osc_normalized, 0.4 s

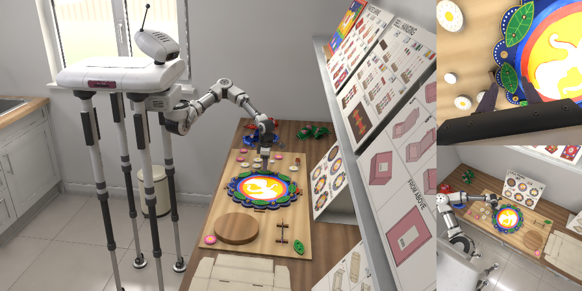R 679 67 68, 1 1 -100, 0 -100 -1, 49. Base. Camera 785 -1657 1005, -18 88 -43, 98 19 -2

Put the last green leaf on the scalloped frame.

[0.000, 0.000, 0.170, 0.000, 0.000, 0.000, 0.11, 0.000, 0.000, 0.000]
